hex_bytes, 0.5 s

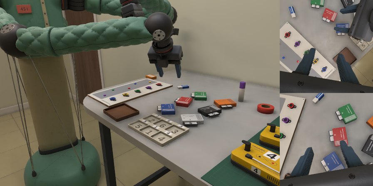R 104 206 783, 23 84 49, 91 -1 -41, 59. L 2 70 855, 28 96 -8, -31 1 -95, 48. Camera 1141, -2 33 94, 100 5 0

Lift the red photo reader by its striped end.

86D9238807CD8758BC77B77984A7BD81F84A74B90F
